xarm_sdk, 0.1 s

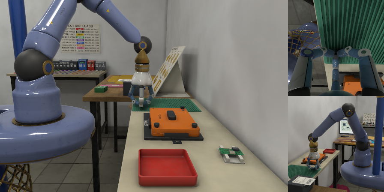R 399 196 810, -1 0 -100, 87 -50 -1, 10, tips 0 -13 132, 11 6 131, -12 6 131. Base. Camera 398 -673 1047, 1 98 -22, 100 -1 1
arm.set_servo_cartesian([398.6, 195.5, 809.8, -179.4, 0.6, 60.0])
arm.set_gripper_position(62)
arm.move_thumb(0.0, -13.4, 131.8)
arm.move_index(11.5, 5.8, 131.3)
arm.move_middle(-12.0, 5.8, 131.4)
base.move(0.0, 0.0, 0.0)

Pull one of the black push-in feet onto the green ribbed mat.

arm.set_servo_cartesian([398.9, 195.6, 808.6, -179.4, 0.6, 60.0])
arm.set_gripper_position(0)
arm.move_thumb(0.0, -6.0, 127.5)
arm.move_index(4.1, 1.4, 126.4)
arm.move_middle(-3.0, -1.1, 124.7)
